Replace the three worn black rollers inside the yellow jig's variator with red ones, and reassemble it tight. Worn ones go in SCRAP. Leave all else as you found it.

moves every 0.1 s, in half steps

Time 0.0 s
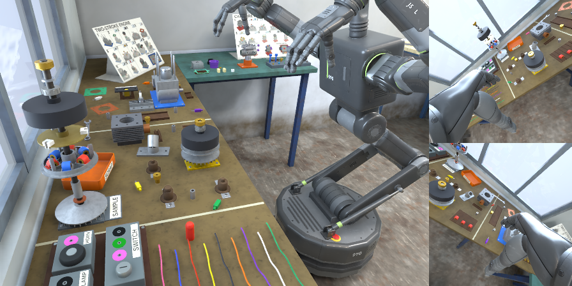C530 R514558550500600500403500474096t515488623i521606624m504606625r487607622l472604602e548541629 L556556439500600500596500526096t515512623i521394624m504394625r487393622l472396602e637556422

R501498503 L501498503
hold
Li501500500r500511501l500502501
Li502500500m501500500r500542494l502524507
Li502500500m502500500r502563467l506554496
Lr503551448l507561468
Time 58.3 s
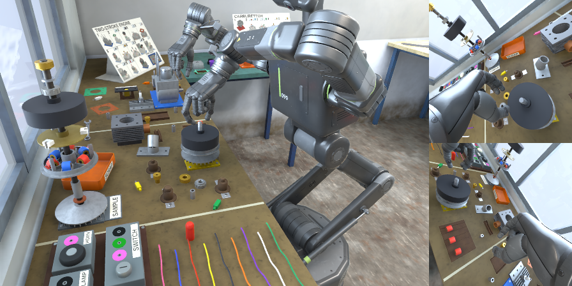C530 R470592528500600500437500422011t515528624i515565625m506543574r490540566l479539559e502574617 L488600458500600499590500544035t515478624i524428625m506428625r490460566l478461559e551535401

L499522567502526501500e470502530
L501548538502516501500e472514519
L503560514
L502552501
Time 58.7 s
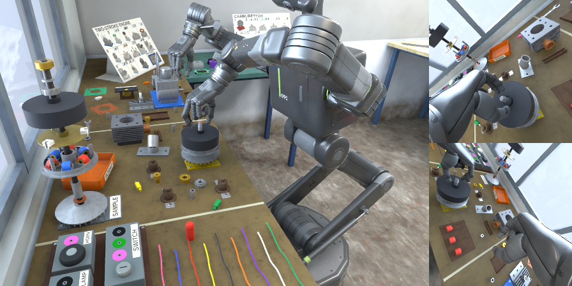C530 R470592528500600500437500422011t515528624i515565625m506543574r490540566l479539559e501574617 L487610465500600500593500536036t515479624i524427625m506427625r490460566l478461559e545538405

L503536499
L503520499
L503514499
L503508499
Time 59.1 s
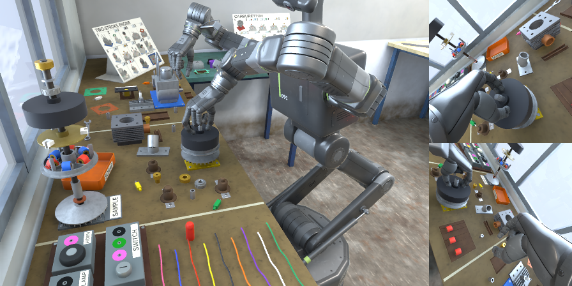C530 R470591528500600500437500422011t515528624i515565625m506543574r490540566l479539559e502574617 L487614465500600500593500536036t515479624i524428625m506428625r490460566l478461559e543541405

hold
hold
L503504499t500499500i500501500m500501500
L503502499t500496500i500505500m500504500
hold
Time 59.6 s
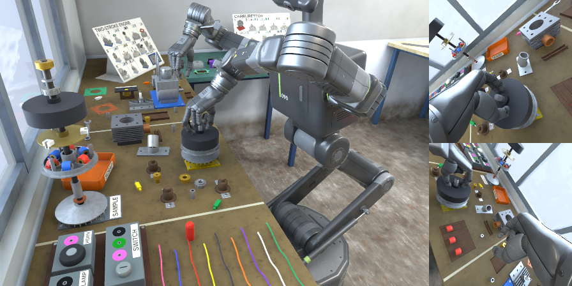C530 R470592528500600500437500422011t515528624i515565625m506543574r490540566l479539559e502574617 L487614465500600500593500536033t515478624i524429625m506430625r490460566l478461559e543541405

Li500505500m500504500
Lt500496500i500506500m500504500
Lm500504500
Lt500496500i500506500m500504500
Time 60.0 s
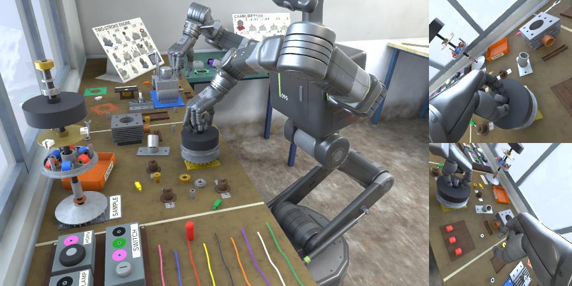C530 R470592528500600500437500422011t515528624i515565625m506543574r490540566l479539559e502574617 L487614465500600500593500536025t515474624i524434626m506435625r490460566l478461559e543541405

Lt500496500i500506499m500504500
Lt500496500i500506499m500505500
Lt500501500i500506500m500499500
Lt500496499i499501500m500501500r500500499
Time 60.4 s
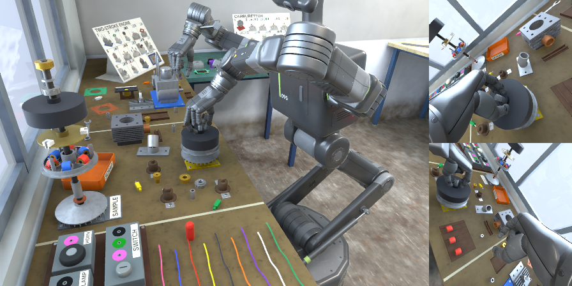C530 R470592528500600500437500422011t515528624i515565625m506543574r490540566l479539559e502574617 L487614465500600500593500536022t515474625i524439626m506436625r490460566l478461559e543541405

Lt500491498i499502499m500503499r500500497l501499499
Lt501486497i499504498m500506498l501499497
Lr500500497
L503500499t501487497i499506498r500500497l501500497
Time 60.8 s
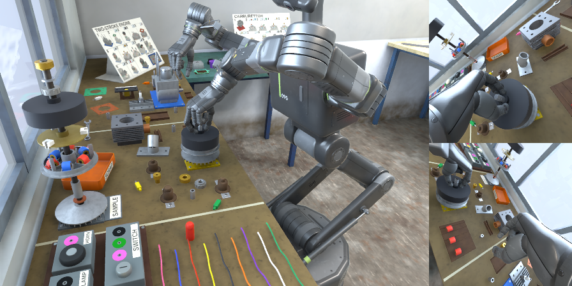C530 R470592528500600500437500422011t515528624i515565625m506543574r490540566l479539559e502574617 L487614465500600500593500536020t515472624i524438625m507437625r491460563l479460557e543541405

Lm499506498r500500497
Lr500500497l500500498
L503494499
L504484500r499500497l500500498
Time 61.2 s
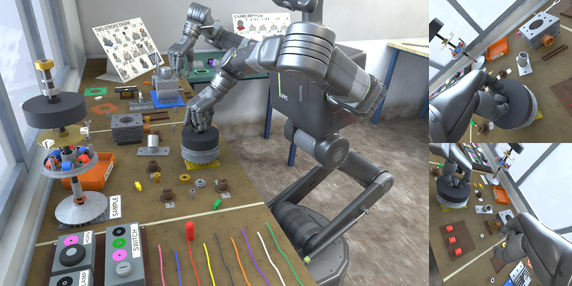C530 R470592528500600500437500422011t515528624i515565625m506543574r490540566l479539559e501574617 L487613465500600500593500536020t515472624i524438625m506437625r491460560l479460554e543541405

L503468499
L503454499r500499498l500499498
L503436499e521470502
L503416499e526464505
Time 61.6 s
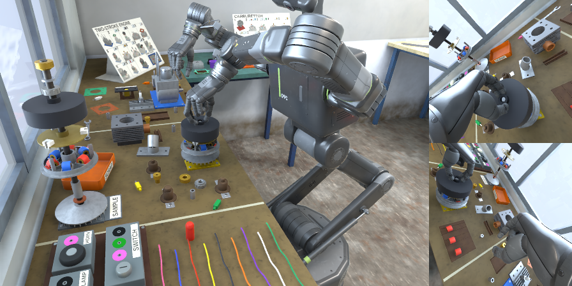C530 R470591528500600500437500422011t515528624i515565625m506543574r490540566l479539559e502574617 L487604465500600500593500536019t515472624i524438625m506437625r490459558l479460552e545537405

L510410487500502500500r499499499l500499499e539466491
L522420464500506500500e554478466
L536444435500512500500e570498439
L551472411500518500500r500499499l500499499e586520415
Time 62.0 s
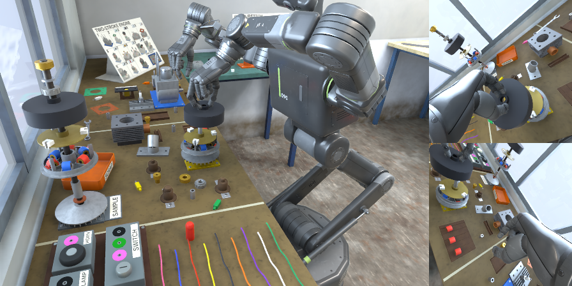C530 R470592528500600500437500422011t515528624i515565625m506543574r490540566l479539559e502574617 L492590457500600500595500531019t515472624i524438625m506437625r490459557l478459551e556533399

L559494397500522500500e599540405
L562502392500524500500e612552406
L561504393500522500500e615560419
L561502393500522500500e621566432
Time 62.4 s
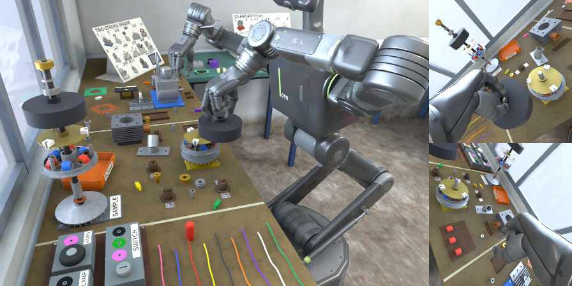C530 R470592528500600500437500422011t515528624i515565625m506543574r490540566l479539559e502574617 L503591436500600500599500516019t515472624i524438625m506437625r490458556l478458551e577542381

L561502393498522499500
L563502394500522500500
L561504393500522500500
L559506397500522500500
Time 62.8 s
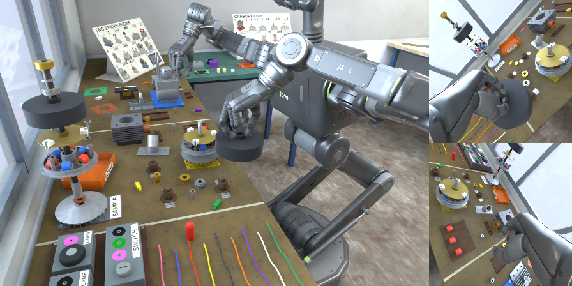C530 R470591528500600500437500422011t515528624i515565625m506543574r490540566l479539559e502574617 L515592415500600501600500501019t515472624i524438625m506437625r490458556l478458551e601557371

L550528415498518499500
L532564446498512499500
L515598474
L504614491
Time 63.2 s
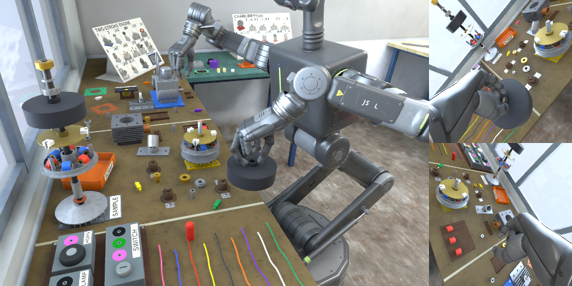C530 R470591527500600500437500422011t515528624i515565625m506543574r490540566l479539559e502574617 L521606405500600500600500493019t515472624i524438625m506437625r490458556l478458551e615569370

L501614498
L502608501e508520497
L502590501
L502566501
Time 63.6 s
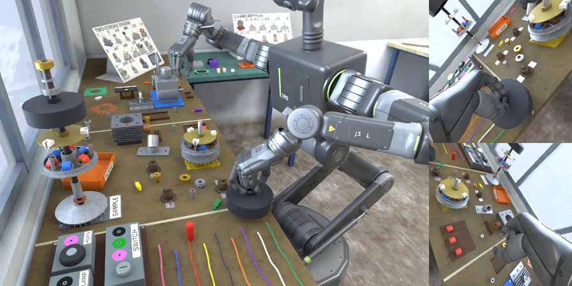C530 R470591527500600500437500422011t515528624i515565625m506543574r490540566l479539559e502574617 L521626405500600500600500493019t515472624i524438625m506437625r490458556l478458551e617574370

L502542501
L502524501500500500500
L502510501t501494499i499503500m500503499
L500504500t500499500i500501500m500501500
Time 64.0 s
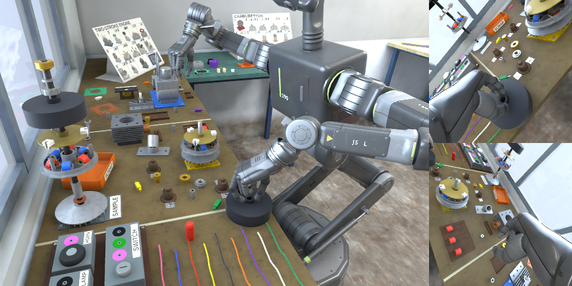C530 R470591527500600500437500422011t515528624i515565625m506543574r490540566l479539559e502574617 L521631405500600500600500493020t515473624i524438626m506437625r490458556l478458551e616575370

L500502500t500501500i500499500m500499500
Lt500501500i500498500m500498500
Lt500502500i500497500m500497500
Lt500503500i500497500m500497500
Lt500507500i500492500m500493500r500500503l500502503
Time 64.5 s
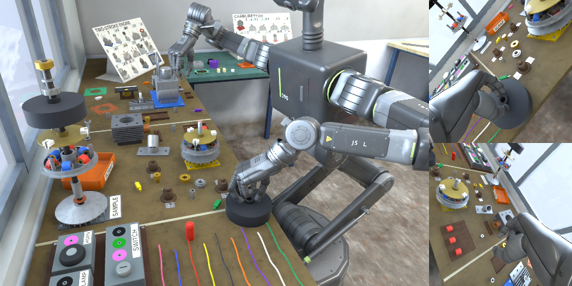C530 R470591528500600500437500422011t515528624i515565625m506543574r490540566l479539559e502574617 L521631405500600500600500493026t515475625i524435626m506434626r490458556l478458551e616575370

Lt500507500r500501504l500501503
Lt501506500r500502508l501503504
Lt500502500i500497500l501501505
L499500502t500498500l500500503
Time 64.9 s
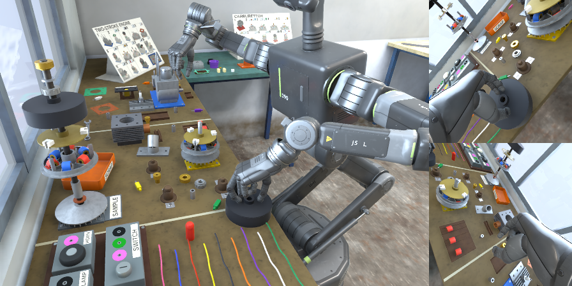C530 R470591528500600500437500422011t515528624i515565625m506543574r490540566l479539559e502574617 L521631405500600500600500493039t515482625i524428626m506428626r490460563l478461556e616575370

Lm501499500r500500502l500500503
Lr500500502
Lt500498500l501501502
Li500501500
Lt500498500
hold
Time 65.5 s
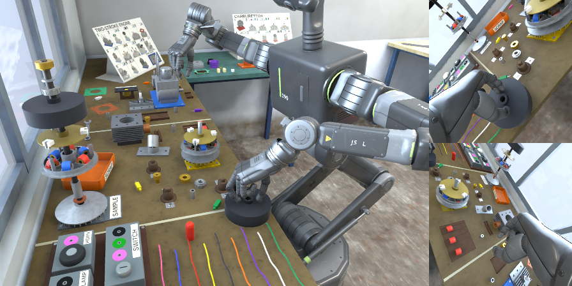C530 R470591528500600500437500422011t515528624i515565625m506543574r490540566l479539559e502574617 L520631405500600500600500493037t515479625i524428626m507427626r490460566l479461559e616575370

hold
L502492501
L502484501t500499499m500500499
L500468500
L500452500t500501500
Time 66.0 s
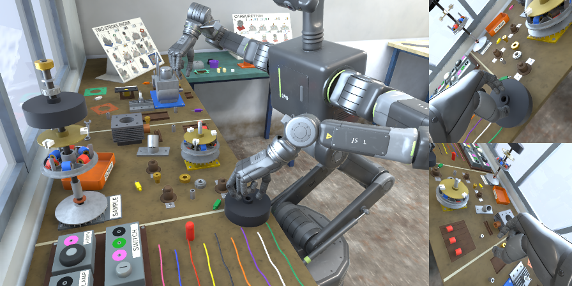C530 R470591527500600500437500422011t515528624i515565625m506543574r490540566l479539559e502574617 L521629405500600500600500493035t515478624i524428626m507427625r490460566l479461559e616575370

L500428500m500500501
L499410502
L490408518500502500500
L479418539500504500500t500499500i500501500m500501500e460456498
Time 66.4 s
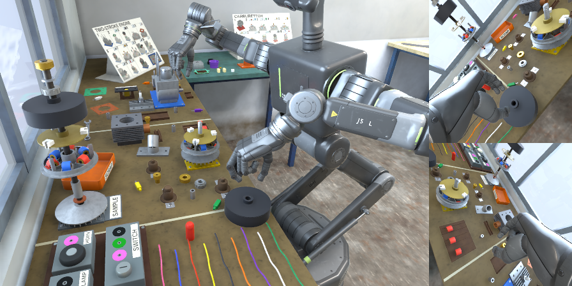C530 R470591527500600500437500422011t515528624i515565625m506543574r490540566l479539559e502574617 L520613406500600500600500493036t515479624i524428626m507427626r490460566l479461559e615572370

L465442566500506500500
L455466585500508500500
L447480599500510500500
L445484603500510500500e389444516
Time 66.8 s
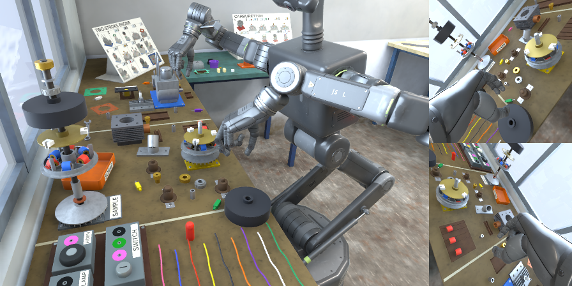C530 R470591528500600500437500422011t515528624i515565625m506543574r490540566l479539559e502574617 L512605421500600500599500488035t515478624i524429626m507428626r490460566l479461559e599561370

L446484601500508500500e387446525
L447484599500508500500e393450532
L447484599502508501500e393458541
L447486599502510501500e396462549
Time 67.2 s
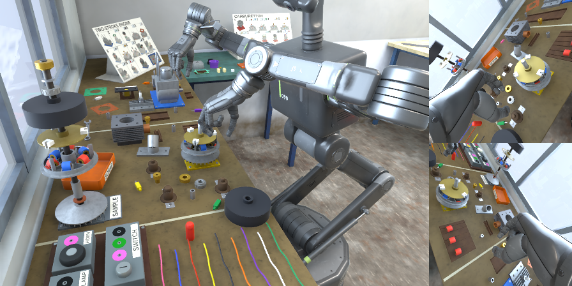C530 R470592528500600500437500422011t515528624i515565625m506543574r490540566l479539559e502575617 L501602441501600499598499482035t515478624i524429626m507428626r490460566l479461559e577551377

L446482601501510503500e399464557
L449486598501508503500e403472563
L457504586502506501500e418486554
L465528566500506500500
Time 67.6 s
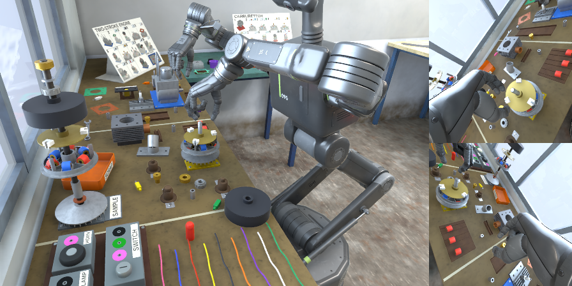C530 R470592528500600500437500422011t515528624i515565625m506543574r490540566l479539559e502574617 L490600460500600500597500477035t515478624i524429626m507428626r490460566l479461559e558545388

L480552537
L494562515
L502556501
L504538500
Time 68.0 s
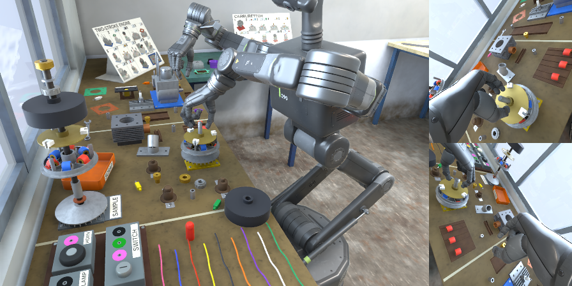C530 R470592528500600500437500422011t515528624i515565625m506543574r490540566l479539559e501574617 L487611465501600500597499475035t515478624i524429626m507428626r490460566l479461559e551550391

L503518499
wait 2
L503498499
hold
L503500499
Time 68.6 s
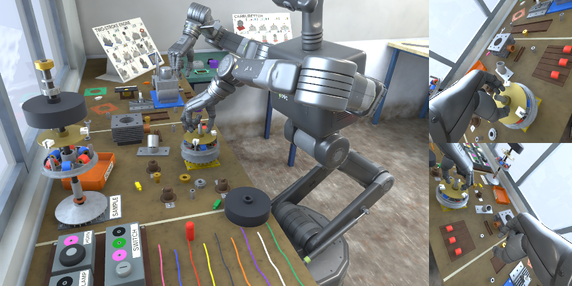C530 R470592528500600500437500422011t515528624i515565625m506543574r490540566l479539559e502574617 L487614465500600500597500475035t515478624i524429626m507428626r490460566l479461559e550552391

L503508499
L503514497
L503514497
L503508499t500496500i500505500m500505500e499498502
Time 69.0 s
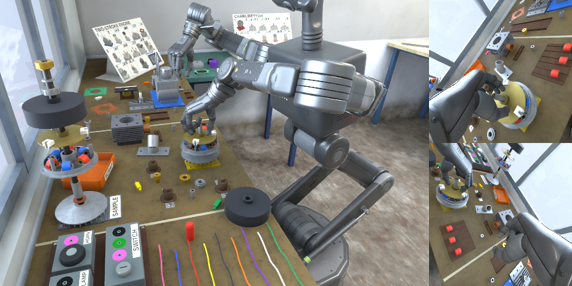C530 R470592528500600500437500422011t515528624i515565625m506543574r490540566l479539559e502574617 L487616465500600500597499475035t515478624i524429626m507428626r490460566l479461559e549553390

L503506499t500495500m500506500
Lt500495500i500506500
L504502500500498500500t500496500i500506500m499506500
Lt500495500i500506500m499506500
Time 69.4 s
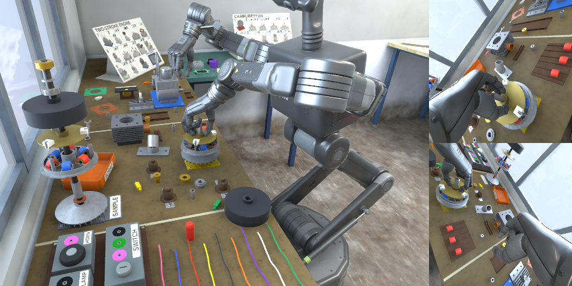C530 R470592528500600500437500422011t515528624i515565625m506543574r490540566l479539559e502574617 L487617465500600500597500475025t515474625i524435626m507432626r490460566l479461559e549552391

Lt500495500i500506500m500507500
Lt501500500i500506500m500502499
L503504497t501496499i500502499m500504498
Lt501491497i499503498m499505497r500500498l500500499
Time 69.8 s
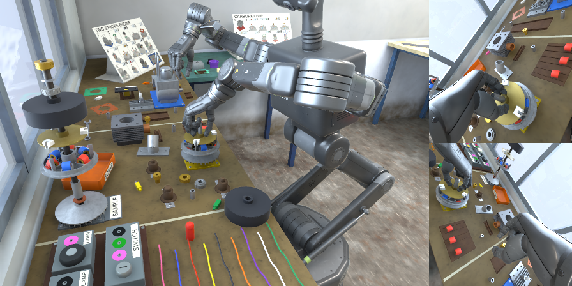C530 R470592528500600500437500422011t515528624i515565625m506543574r490540566l479539559e502574617 L487617465500600500597500476021t514473625i524439626m507436625r490460566l479461559e549552391

Lt502486496i498505497m499506497r500500497l500500497
Lt502486496i498507498m500505498l501500497
Li499508498r500500497
Lr500500497l501499498
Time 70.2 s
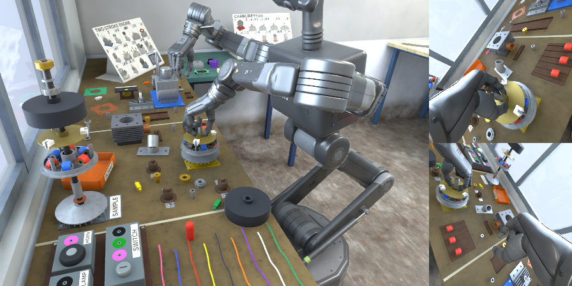C530 R470592528500600500437500422011t515528624i515565625m506543574r490540566l479539559e502574617 L487617465500600500597500476018t515471624i524439625m506437624r490460563l479461556e549552391

Li499507498l501499498
L503498499r500500497l500500498
L503492499l500500498
L503484499t501488497i498507498r500499497l500500498
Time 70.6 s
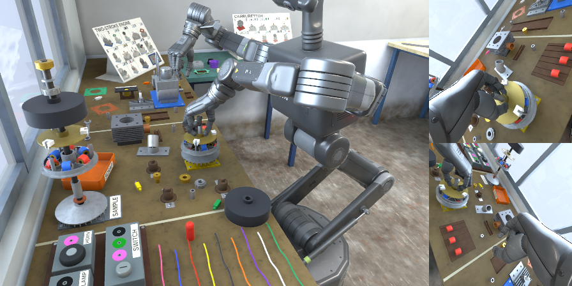C530 R470592528500600500437500422011t515528624i515565625m506543574r490540566l479539559e502574617 L487617465500600500597499476018t515471624i524439626m507437625r490460560l479460553e549552391

L503476499t501490498l500499498
L503468499t501489498r500499498
L503460499i499507498r500499498l500499499
L503448499t501487496i499508497l500499499
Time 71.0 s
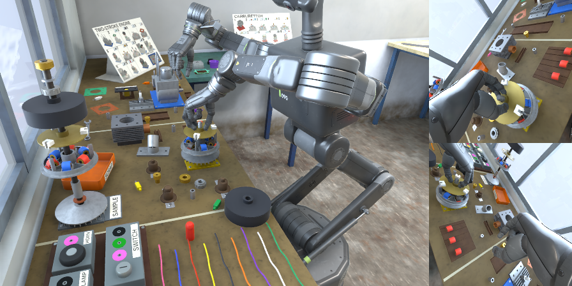C530 R470591528500600500437500422011t515528624i515565625m506543574r490540566l479539559e502574617 L487611465500600500597500476018t515471625i524439626m507437625r490459557l479459552e551550391

L501436498r499499499
L492430494500492500500r499499499e512462512
L477432488500480500500t501488497m499505498r500498499l500499500
L452452480500462500500
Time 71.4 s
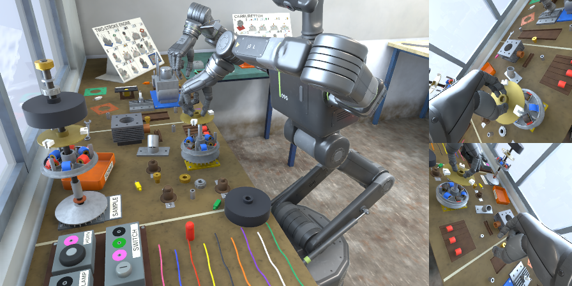C530 R470591528500600500437500422011t515528624i515565625m506543574r490540566l479539559e502574617 L484598463500600500599500484018t514471624i524439625m506437624r490457556l478458551e553543393

L431478468500444500500
L416498462500434500500
L413504460499430502500e452486560
L411504460499428502500e447492569
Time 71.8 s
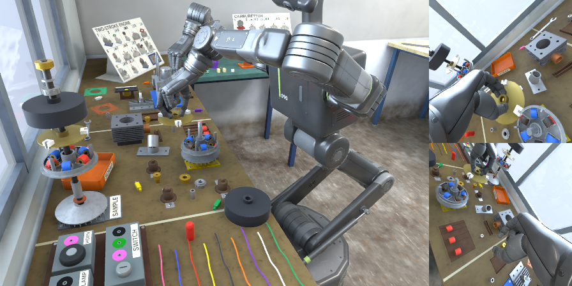C530 R470592528500600500437500422011t515528624i515565625m506543574r490540566l479539559e502574617 L467598456501600500596499528018t514471624i524439625m506438624r490457556l478458551e545541402

L413504460499428502500e445500572
L422520464499436502500e445514568
L436538471499448502500
L463562480499468502500
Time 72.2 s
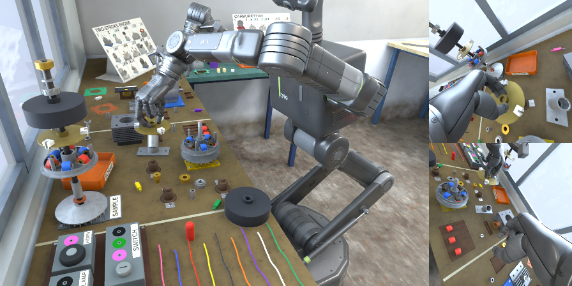C530 R470592528500600500437500422011t515528624i515565625m506543574r490540566l479539559e502574617 L453603450500600500577499563018t514471624i524439625m506438624r490457556l478458551e535542415

L485584489
L500592496
L503584499e482538501
L504570502e485530504
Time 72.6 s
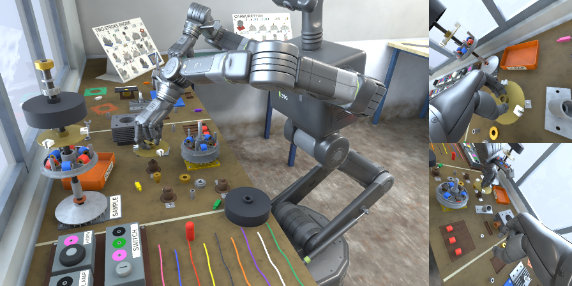C530 R470592527500600500437500422011t515528624i515565625m506543574r490540566l479539559e502574617 L451620449500600500575500566018t514471624i524439625m506438624r490457556l478458551e530551416

L504556502
L502538501
L503524499
L503510499
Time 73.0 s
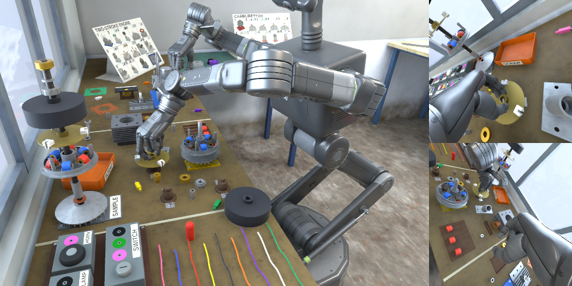C530 R470591528500600500437500422011t515528624i515565625m506543574r490540566l479539559e502574617 L452628449500600500575500566018t514471624i524439625m506438624r490457556l478458551e528555416

hold
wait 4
L503494497
hold
hold
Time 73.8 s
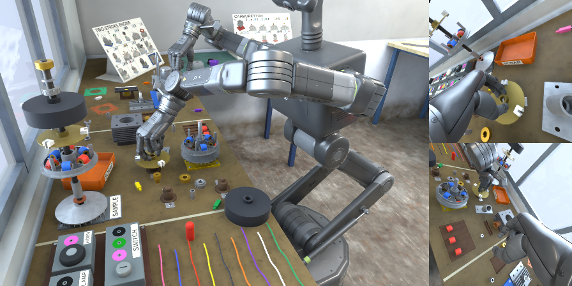C530 R470592528500600500437500422011t515528624i515565625m506543574r490540566l479539559e502574617 L452628449500600500575500566018t514471624i524439625m506438624r490457556l478458551e528555416

hold
L502502501
L500506500
L500510500
L501508498
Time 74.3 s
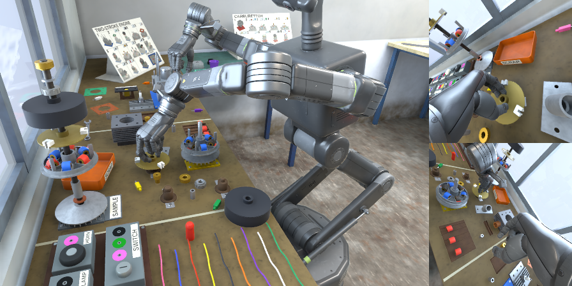C530 R470592528500600500437500422011t515528624i515565625m506543574r490540566l479539559e502574617 L451630449500600500575500566018t514471624i524439625m506438624r490457556l478458551e528556416

L503508499
L503506499t500491498i499505499m500504499
L503504499t500497500i500502500m500501500
Lt500501500i500499500m500499500
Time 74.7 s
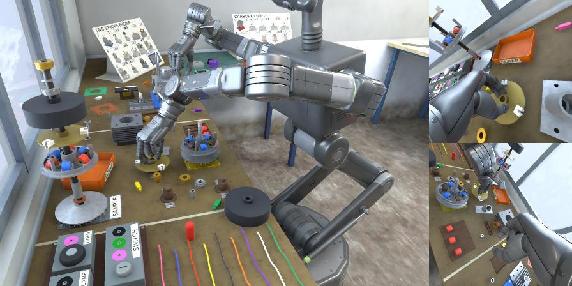C530 R470592528500600500437500422011t515528624i515565625m506543574r490540566l479539559e502574617 L451632449500600500575500566019t514472625i524439626m506437625r490457556l478458551e528558416

L503498499t500501500m500499500
Lt500502500i500498500m500498500
Lt500502500i500498500m500497500
Lt500505500i500493500m500494500r500501501l500501501
Lt501504500i500492500m500494500r500501502l500500503
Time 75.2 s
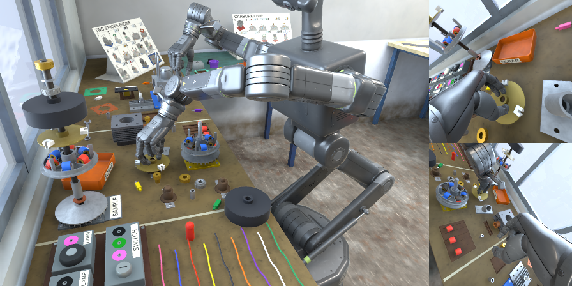C530 R470592528500600500437500422011t515528624i515565625m506543574r490540566l479539559e502574617 L451632449500600500575500566026t514475625i524435626m506433625r490457556l478458551e528558416

Lr500502506l500501504
Lr500501504l501502506
L503494499r500501507
L503484499r500501505l500501502
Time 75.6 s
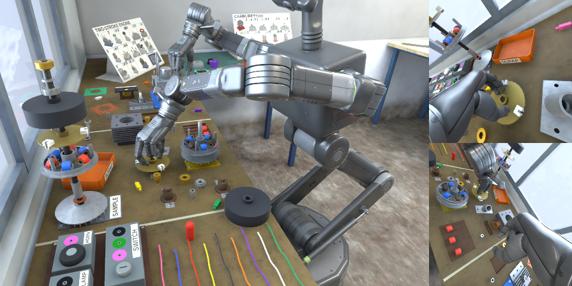C530 R470592528500600500437500422011t515528624i515565625m506543574r490540566l479539559e502574617 L451631449500600500575500566034t515478625i524429626m506429625r490459562l479460557e528558416

L503468499r500501503l500500502
L503452499r500500502e507474503
L505434498e513464501
L507416494500502500500e520454500
